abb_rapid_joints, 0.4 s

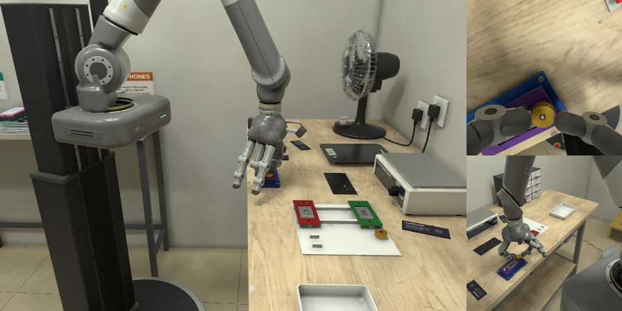R joints -27 29 -12 125 4 31 102, 473 124 38, 0 0 -100, -25 -97 0, 21, tips 0 -24 158, 30 114 166, 0 20 160, -30 110 167. Torso joints 823. Camera 705 -758 459, -33 87 -38, 94 35 -1
MoveAbsJ [-27.1,29.2,-11.6,124.7,4.5,31.5,101.9], vmax, fine, tool0;
g_MoveTo 20.7;
Set_thumb [0.0,-24.3,157.7];
Set_index [30.3,113.6,166.2];
Set_middle [0.0,19.7,159.8];
Set_ring [-30.3,110.2,167.5];
Set_torso [822.7];

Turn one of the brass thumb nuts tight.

MoveAbsJ [-14.8,28.9,2.3,124.5,-10.6,30.9,64.4], vmax, fine, tool0;
g_MoveTo 25.4;
Set_thumb [0.0,-26.0,157.7];
Set_index [30.3,120.6,161.2];
Set_middle [0.0,22.5,159.8];
Set_ring [-30.3,119.2,161.5];
